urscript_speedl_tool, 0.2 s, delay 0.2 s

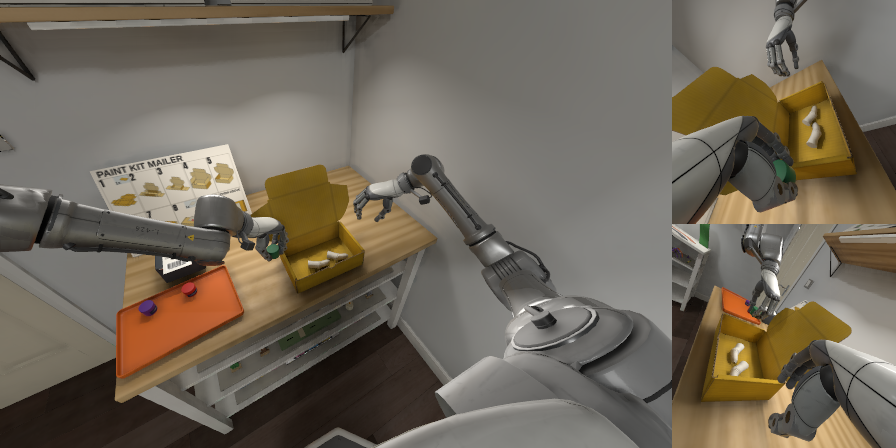R 110 525 607, -24 97 3, -97 -24 10, 44, tips 14 21 134, 25 81 136, 7 81 135, -11 81 131. L -178 540 462, 0 100 -2, -60 -2 -80, 24, tips 15 -29 134, 25 -66 135, 6 -73 136, -11 -65 131. Base. Camera 1457, 0 68 74, 100 0 0

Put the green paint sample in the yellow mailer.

speedl(in_tool([0.001, -0.005, -0.002, 0.00, 0.00, 0.00]), a=5) # right
rq_move(148) # right
set_thumb([0.000, 0.000, 0.000]) # right
set_index([0.000, 0.000, 0.000]) # right
set_middle([0.000, 0.000, 0.000]) # right
set_ring([0.000, 0.000, 0.000]) # right
speedl(in_tool([0.038, -0.229, -0.011, 0.03, -0.01, 0.58]), a=5) # left
rq_move(232) # left
set_thumb([0.000, 0.000, 0.000]) # left
set_index([0.000, 0.000, 0.000]) # left
set_middle([0.000, 0.000, 0.000]) # left
set_ring([0.000, 0.000, 0.000]) # left
set_base([0.000, 0.000, 0.00])
